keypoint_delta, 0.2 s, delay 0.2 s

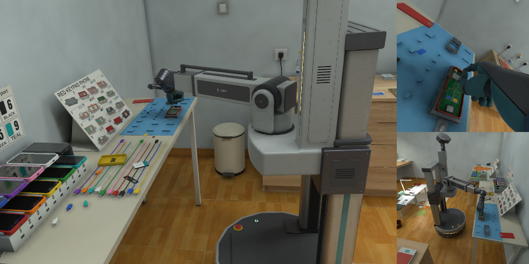R -170 584 1667, 1 100 4, 32 -4 95, 0, tips 33 78 95, 29 111 116, 6 29 74, -8 26 69, -19 29 64. Base. Camera 1405, -3 40 91, 100 7 0

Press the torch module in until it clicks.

R473511507500500499505500497t500501500i500500500m500500500r500500500l501500500 B500500500
